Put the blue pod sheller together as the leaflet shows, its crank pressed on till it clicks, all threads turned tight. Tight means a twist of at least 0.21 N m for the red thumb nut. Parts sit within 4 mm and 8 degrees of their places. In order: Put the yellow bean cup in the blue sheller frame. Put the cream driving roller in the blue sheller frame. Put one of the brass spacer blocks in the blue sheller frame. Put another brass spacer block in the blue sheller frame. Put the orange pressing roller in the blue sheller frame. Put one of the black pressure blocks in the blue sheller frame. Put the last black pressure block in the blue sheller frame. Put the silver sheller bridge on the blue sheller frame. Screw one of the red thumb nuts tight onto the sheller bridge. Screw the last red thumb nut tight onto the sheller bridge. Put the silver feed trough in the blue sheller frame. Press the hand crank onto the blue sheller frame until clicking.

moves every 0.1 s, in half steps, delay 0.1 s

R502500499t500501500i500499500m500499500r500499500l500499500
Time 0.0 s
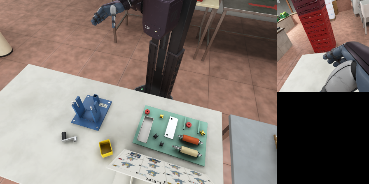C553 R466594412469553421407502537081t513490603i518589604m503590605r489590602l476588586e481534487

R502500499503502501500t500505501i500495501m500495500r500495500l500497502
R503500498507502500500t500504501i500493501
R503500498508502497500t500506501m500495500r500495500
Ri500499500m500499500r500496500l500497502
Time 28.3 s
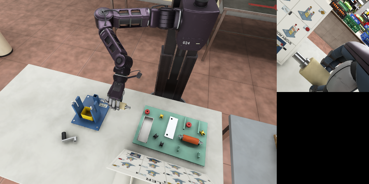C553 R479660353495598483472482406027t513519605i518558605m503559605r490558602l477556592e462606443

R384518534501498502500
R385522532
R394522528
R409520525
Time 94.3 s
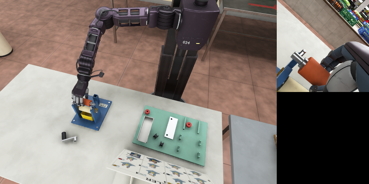C553 R436675365495598483471483406027t513519605i518558605m504559605r490559602l477556592e462611454

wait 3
R504496500
Rt500508499i500497500l500499499
hold
R504498500
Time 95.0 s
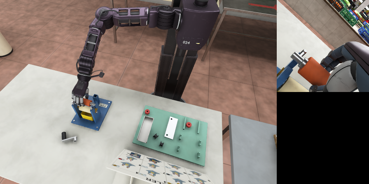C553 R436674365495598483472483406027t513519605i518559605m504559605r490559602l477556592e462611454

Rt500507498l500501500
R504498500500498500500t500505499i500498500m499500500
R504500502501494497500t500504499r500499500
R501504502499490498500t499503499
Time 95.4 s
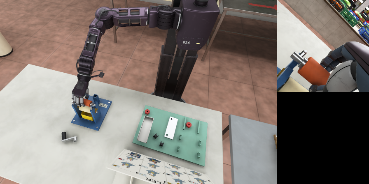C553 R437674365495599483473483405027t513519605i518559606m503559605r490559602l477557592e462611454

R501520502499492498500i500498499
R503536501
R503544501
R504542500t500509498i500496499m500498499
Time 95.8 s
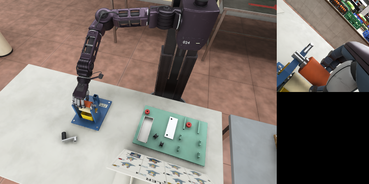C553 R436680365498598483477483404028t513519604i518559605m503559605r490559602l477557592e462611451

R503526501t500513498i500494499m501497499
Rt501518496i500491498m501496499r500498499l500499500
R504498502r500497499
Rt501515496m500496499r500498499
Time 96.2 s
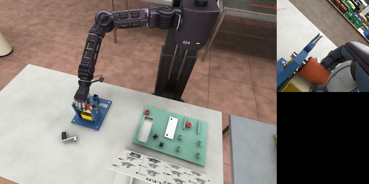C553 R436685365498599483477483404026t513520605i518559605m504559605r490559602l477557592e462612448

Rt500510498i500495499m500498499r500499500
Rt500503500i500498500m500499500
R506496501t500499500i500501500m500501500r500501500l500501500
Rt500497500i500503500m500503500r500503500l500504500
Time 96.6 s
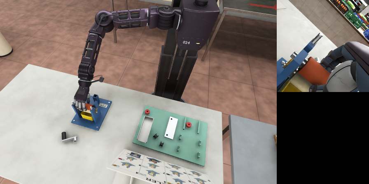C553 R436685365498599483477483404027t513519605i518559606m504559605r489559602l477557592e462612448

Rt500496500i500505500m500506500r500506500l500506500
Rt500492500i500508500m500508500r500508500l500510500
R504494500t500494500i500505500m500505500r500506500
R504474500r500503500l500506500
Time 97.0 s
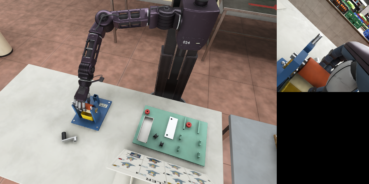C553 R436685365498598483477483404040t513514605i518566606m504566605r489565602l477565592e462612448

R506454498t500500499
R516440492501494502500
R531436482503484505500
R559440462505468511500
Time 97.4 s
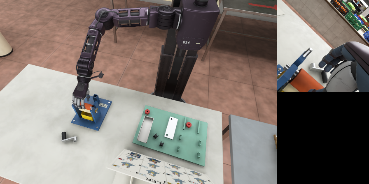C553 R438675364497599483480483404042t513512604i518567606m504567605r489567602l477569592e462611452

R583446444506454517500
R597456437507442522500
R601470439506436525500
R600484448502434525500
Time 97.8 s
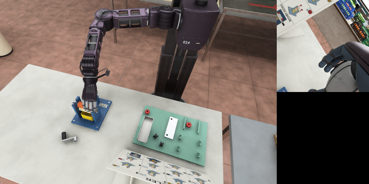C553 R455665352489598486517488402042t513512604i518567606m504567605r489567602l477569592e462609446

R601494454499434524500
R602504458496436524500
R607510459495434525500e513496439
R612518459491436523500e518496436
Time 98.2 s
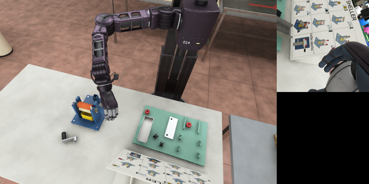C553 R475664342480595477562494422042t513512604i518567606m504567605r489567602l477569592e464609435

R616522458489442519500e524506434
R617530460490456514500e527510435
R615534461491472508500e534508428
R612542463
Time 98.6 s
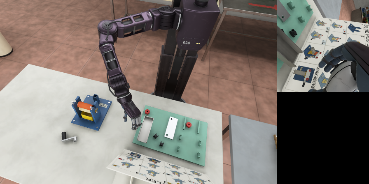C553 R499670332479590463587500450042t513512604i518567606m504567605r489567602l477569592e469609420

R610552467498496501500
R607564474
R600574481
R588584489
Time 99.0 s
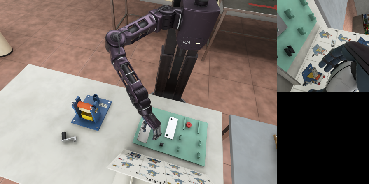C553 R522682325479590461589500454042t513512604i518567606m504567605r489567602l477569592e478612405

R572584494
R557576499
R543564501
R524538501
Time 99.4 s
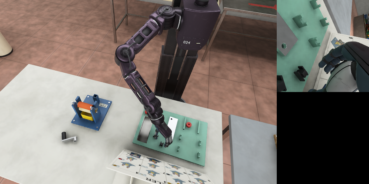C553 R536699323480590461589500454042t513512604i518567606m504567605r489567602l477569592e489625397

hold
hold
R501498502
R501500502t499505501i500495500m500495500r500495500l500495500
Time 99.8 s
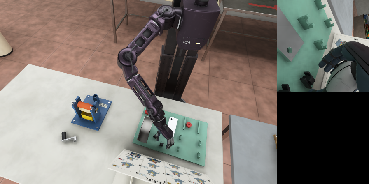C553 R538702323480590461588500453042t513512604i518567606m504567605r489567602l477569592e491629396

R501508502
R499518503i500494500m500495500r500495500l500495500
R501528502t500505500i500495500m500495500r500495500l500496500
R501530502t501507498i500495499m500498499
